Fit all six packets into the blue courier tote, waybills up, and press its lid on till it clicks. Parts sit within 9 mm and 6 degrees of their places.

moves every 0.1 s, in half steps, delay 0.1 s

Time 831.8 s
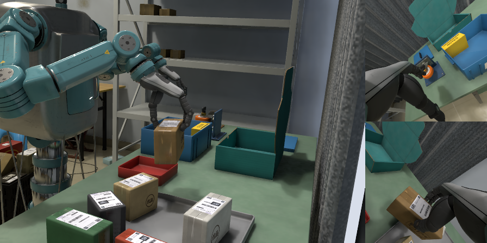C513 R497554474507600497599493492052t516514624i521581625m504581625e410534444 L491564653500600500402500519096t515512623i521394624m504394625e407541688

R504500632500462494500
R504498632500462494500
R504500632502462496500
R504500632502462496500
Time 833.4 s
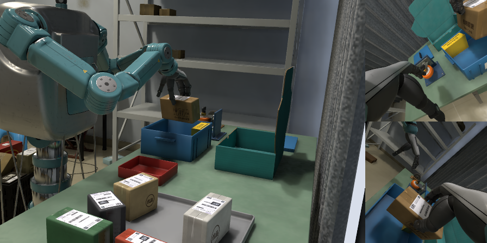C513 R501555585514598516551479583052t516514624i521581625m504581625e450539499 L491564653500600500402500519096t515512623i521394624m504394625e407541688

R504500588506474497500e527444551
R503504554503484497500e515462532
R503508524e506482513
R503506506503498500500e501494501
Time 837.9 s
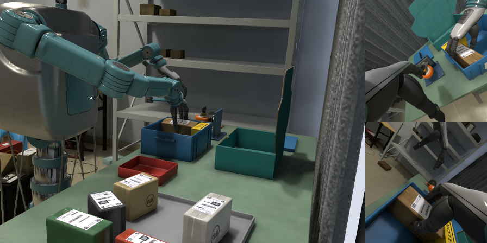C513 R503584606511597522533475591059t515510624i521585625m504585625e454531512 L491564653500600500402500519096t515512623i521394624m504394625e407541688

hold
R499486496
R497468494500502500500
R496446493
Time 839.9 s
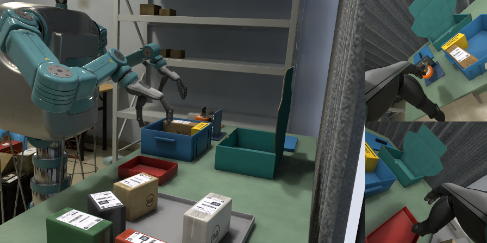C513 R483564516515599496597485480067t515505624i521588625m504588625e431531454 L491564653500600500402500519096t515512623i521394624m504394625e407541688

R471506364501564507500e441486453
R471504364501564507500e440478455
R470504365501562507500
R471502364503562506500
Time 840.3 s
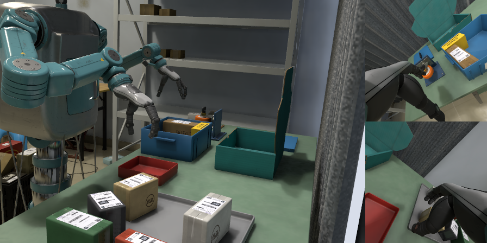C513 R477564487508599493579489439067t515505624i521588625m504588625e418527444 L491564653500600500402500519096t515512623i521394624m504394625e407541688

R472502366504562504500
R472500366503562503500
R471500364503562503500
R471500364504562502500e456466481
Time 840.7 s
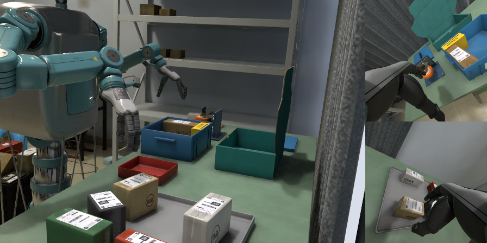C513 R471565459502600493544493411067t515505624i521588625m504588625e405522437 L491564653500600500402500519096t515512623i521394624m504394625e407541688

R472500366503562500500e460466482
R472500366503562500500
R472498366504560499500
R471500364504560499500
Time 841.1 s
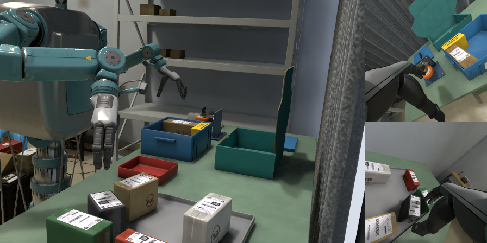C513 R465565431500600497501497400067t515505624i521588625m504588625e396515433 L491564653500600500402500519096t515512623i521394624m504394625e407541688

R470504368503560500500
R476524390501552499500
R483544416501538499500
R491552451500522500500
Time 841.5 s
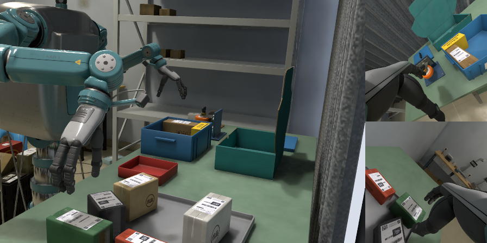C513 R459568406500600500462500408067t515505624i521588625m504588625e395514433 L491564653500600500402500519096t515512623i521394624m504394625e407541688

R497546481
R500528497
hold
hold
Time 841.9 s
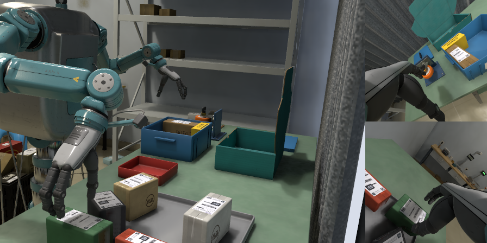C513 R458575401500600500456500410067t515505624i521588625m504588625e397518434 L491564653500600500402500519096t515512623i521394624m504394625e407541688

hold
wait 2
R500500503
hold
hold
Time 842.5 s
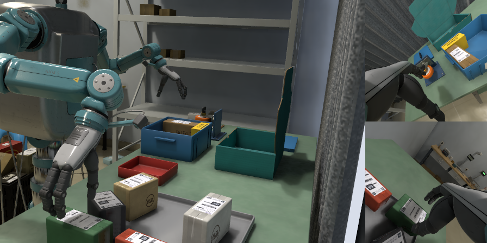C513 R458575401500600500456500410067t515505624i521588625m504588625e397518434 L491564653500600500402500519096t515512623i521394624m504394625e407541688

hold
R500510500
R500520500
R500530500
R501534499500502497500t500503500i500497500m500497500
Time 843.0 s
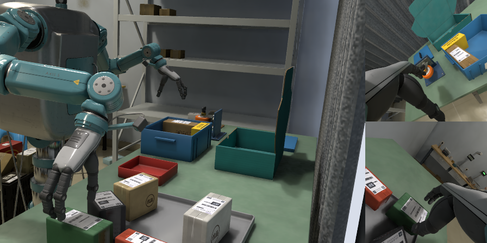C513 R458577401499600500456500410067t515505624i521588625m504588625e398519434 L491564653500600500402500519096t515512623i521394624m504394625e407541688

R501532499t500505500m500499500
R500524500t500503500m500498500
R500512500t500501500
R500504500
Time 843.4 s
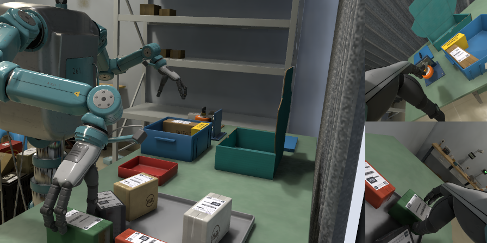C513 R458584401501600500455500411062t515509624i521585625m504586625e398521435 L491564653500600500402500519096t515512623i521394624m504394625e407541688

hold
Rt500503500i500497500m500497500
Rt500505500i500494500m500495500
Rt500505500m500495500
Rt500505500i500499500m500495500
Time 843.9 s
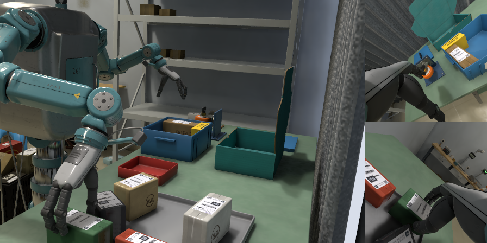C513 R458584401501600500455500411057t515511624i521583625m504583625e398521435 L491564653500600500402500519096t515512623i521394624m504394625e407541688

Rt500502500i500499500m500499500
Rt500507500i500495500m500499500
Rt500512499i500492499m500497499
Rt500514499i500491499m500496499
Ri500490499m500494499
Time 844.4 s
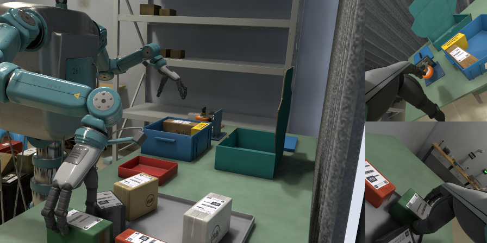C513 R458584401501600500455500411053t515513624i521581625m504582625e398521435 L491564653500600500402500519096t515512623i521394624m504394625e407541688

Rt501514498
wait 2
R500484500
R501462501
R500424500e493466490
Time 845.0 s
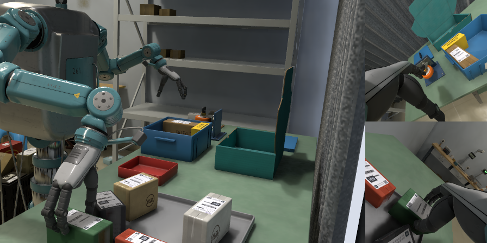C513 R458583401501600500455500411052t515514624i521580625m504581625e398521435 L491564653500600500402500519096t515512623i521394624m504394625e407541688

R501394504500498500500
R506380522499494501500
R513388547499486501500
R524422583499476501500
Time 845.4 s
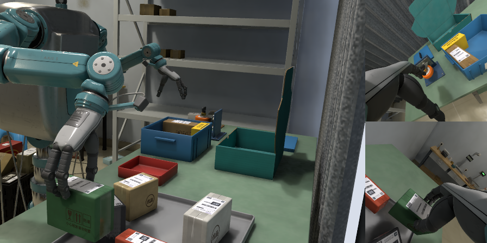C513 R459564403501600500457500410052t515514624i521580625m504581625e396514433 L491564653500600500402500519096t515512623i521394624m504394625e407541688

R531458612496468501500e518494502
R538486628496464501500e530486503
R539498632496462501500e544478506
R539502632497462500500e556472511
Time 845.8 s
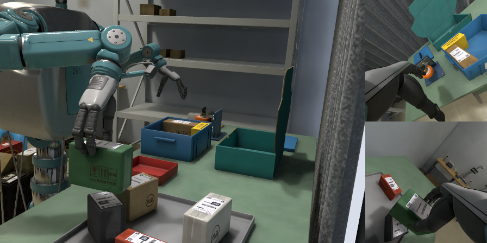C513 R465553424500600496477497403052t515514624i521580625m504581625e400511433 L491564653500600500402500519096t515512623i521394624m504394625e407541688

R537502633497462500500e567470517
R539502632496464498500e575470523
R539500632496464498500e583474532
R538500631497462500500e586476541
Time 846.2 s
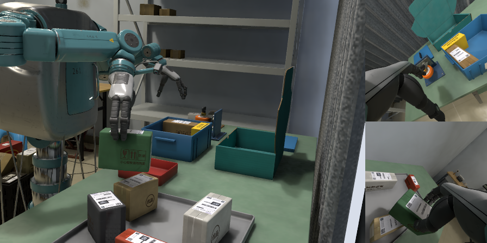C513 R473553451502600493504493400052t515514624i521580625m504581625e413505436 L491564653500600500402500519096t515512623i521394624m504394625e407541688

R536500632497462500500e590472551
R536500632497462497500e591458561
R536500632497462497500e590442575
R536500629497462497500e584448586
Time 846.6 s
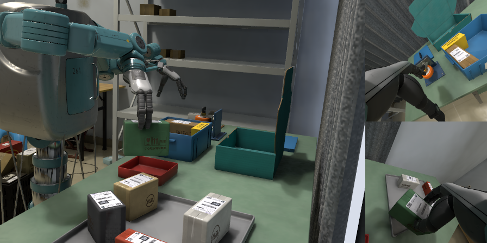C513 R481554479505599491531490405052t515514624i521580625m504581625e432499447 L491564653500600500402500519096t515512623i521394624m504394625e407541688

R536498629497464497500e575472589
R536500629497464497500e565490587
R538500631497462497500e558500591
R538500631499462496500e549502593
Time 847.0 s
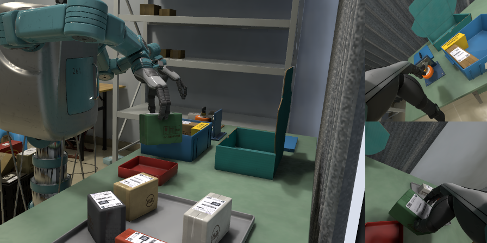C513 R488554506510599490554486417052t515514624i521580625m504581625e448492465 L491564653500600500402500519096t515512623i521394624m504394625e407541688

R535500631499462496500e541500593
R536498629497462494500e534502594
R536498629497462494500e527502592
R536498629500462494500e520506590
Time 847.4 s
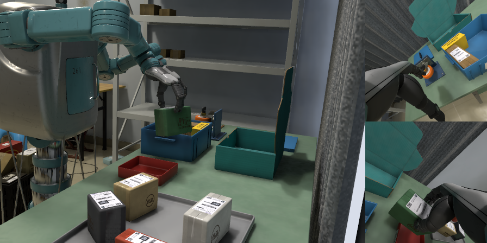C513 R496554534515598491574483435052t515513624i521580625m504581625e458492485 L491564653500600500402500519096t515512623i521394624m504394625e407541688

R536498626500462494500e513516580
R533498611500466494500e508542563
R526500588500474494500e505558547
R517506555500484497500e501550528
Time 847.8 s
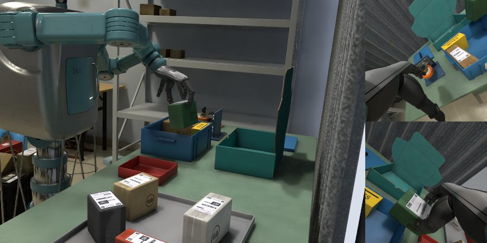C513 R504554560520598494588479457052t515513624i521580625m504581625e461496503 L491564653500600500402500519096t515512623i521394624m504394625e407541688

R509510524501492499500e499532511
R504506507e499516499
hold
hold
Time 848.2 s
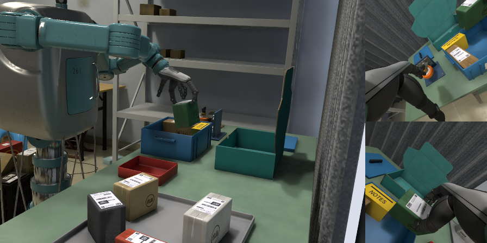C513 R506556568521598496591479464052t515513624i521580625m504581625e461504507 L491564653500600500402500519096t515512623i521394624m504394625e407541688

hold
hold
R499508499501500499500
R499518499503500497500e499524496
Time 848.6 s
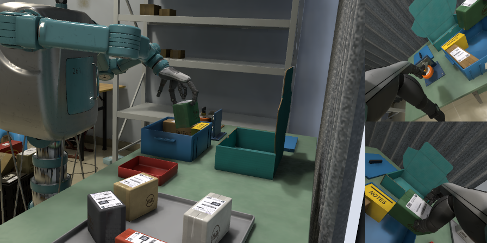C513 R506556568522598496591478464052t515513624i521580625m504581625e461504507 L491564653500600500402500519096t515512623i521394624m504394625e407541688

R499520499e497532497
R500514500e497530500
R499508496e497520497
R496508493e498518491
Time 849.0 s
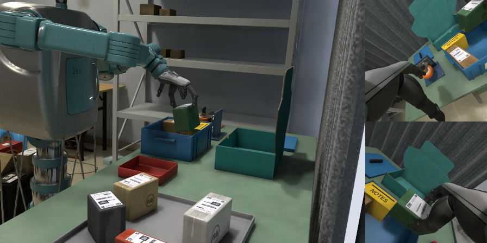C513 R506560568522597497591478464052t515513624i521580625m504581625e460509506 L491564653500600500402500519096t515512623i521394624m504394625e407541688

R497508494e497518494
R499514499e497524500
R501520504496500501500t502514498i499491499e494530511
R504526507493500501500e492534518
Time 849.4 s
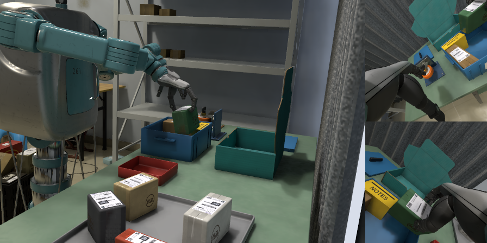C513 R506562567522597497591478464052t515513624i521580625m504581625e460514505 L491564653500600500402500519096t515512623i521394624m504394625e407541688

R503518506e495524515
hold
R500498500500500500500
hold
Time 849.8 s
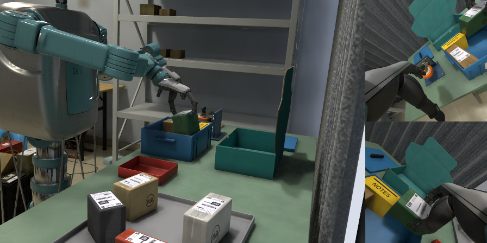C513 R506566567522597494591477464052t516513624i521580625m504580625e459519507 L491564653500600500402500519096t515512623i521394624m504394625e407541688

hold
R500514500
R500532500499500501500e493526504
R500548500499498501500e486550505
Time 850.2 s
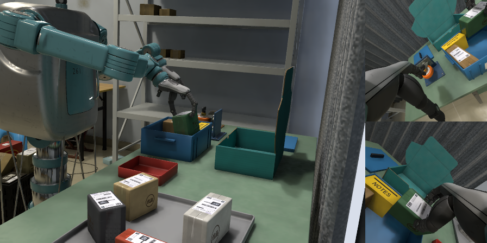C513 R506567567522597494591478464052t516513624i521580625m504580625e459519507 L491564653500600500402500519096t515512623i521394624m504394625e407541688

R500556500499498501500e480560505
R501554499497498500500e480550505
R501548499497498500500t500514498m501496499e483540505
R500536500e484532503
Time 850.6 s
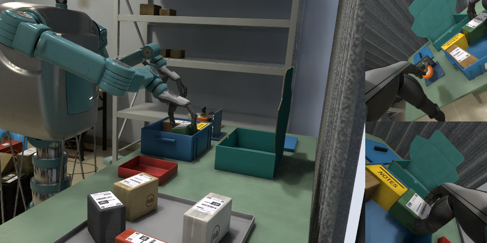C513 R507578567521598492591478466052t516513624i521580625m504580625e455529508 L491564653500600500402500519096t515512623i521394624m504394625e407541688

R500526500t499510499i500493499m500497499e489524502
R500512500t500503500i500498500m500499500e493512501
R500504500t500499500i500501500m499500500
Rt501499500i500501500m500501500
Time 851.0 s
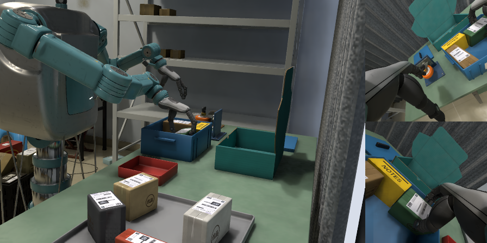C513 R507583567521597492592478466053t516513624i521581625m504581625e453535509 L491564653500600500402500519096t515512623i521394624m504394625e407541688

Rt501498500i500502500m500502500
Rt501498500i500502500m500503500
Rt500498500i500502500
Ri500502500
hold
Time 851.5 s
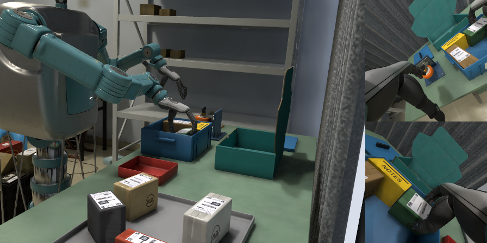C513 R507583567521598492592478466059t517510624i521584625m504584625e452535509 L491564653500600500402500519096t515512623i521394624m504394625e407541688

hold
R497486503
R494470503i500499500
R494448500
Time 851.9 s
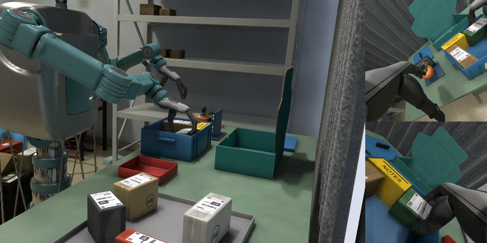C513 R506582567521598492592478466060t517509624i521585625m504585625e453534509 L491564653500600500402500519096t515512623i521394624m504394625e407541688

R499436490t500497500i500502500m500502500
R505430458500502503500t499496500i500504500m500503500
R510436418501502504500m500503500e511468423
R514460387503504506500e498474397
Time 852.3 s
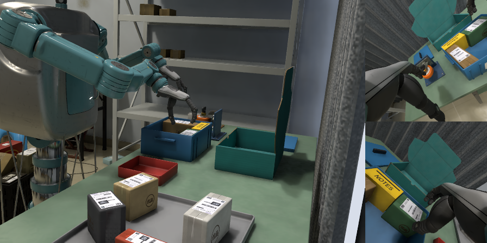C513 R506570564520598493592478466064t516507624i521587625m504586625e455530505 L491564653500600500402500519096t515512623i521394624m504394625e407541688

R516486372503504506500e484486387
R516498366503504506500e471492388
R516500366501504507500e463490393
R516498366501504504500e457486402
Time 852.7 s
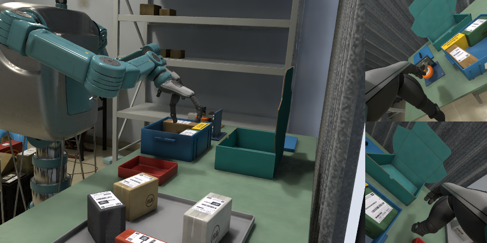C513 R509565539516598494591483464067t516506624i521588625m504588625e452526482 L491564653500600500402500519096t515512623i521394624m504394625e407541688

R516500366501504504500e452488408
R516502366503506506500e450484415
R518500368503506506500e447480424
R518498368503504506500e447480432
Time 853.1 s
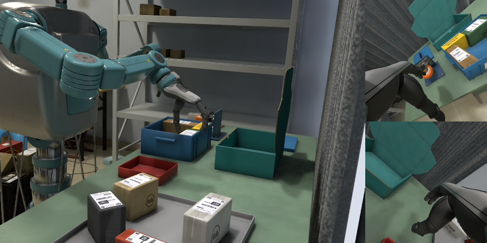C513 R512565511512599495591487460067t516506624i521588625m504588625e442523462 L491564653500600500402500519096t515512623i521394624m504394625e407541688

R516500366503504506500e449478441
R516502366503504506500
R516500366501504504500
R515498368501504504500
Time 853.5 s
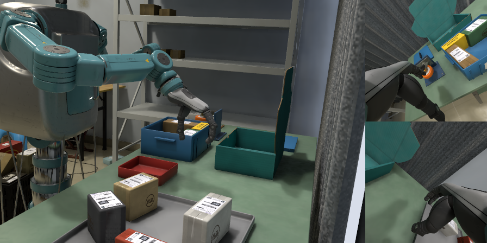C513 R516565483508600497590492458067t516506624i521588625m504588625e431519450 L491564653500600500402500519096t515512623i521394624m504394625e407541688

R515500368503504506500
R516500366503506506500
R516500366501506504500e491484490
R516500366501504504500e503484497
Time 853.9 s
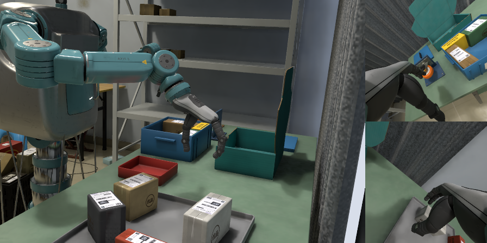C513 R519565455503600498589496455067t516506624i521588625m504588625e425516444 L491564653500600500402500519096t515512623i521394624m504394625e407541688

R516506372501504504500e515490508
R512532400
R509556432501502501500
R504560466
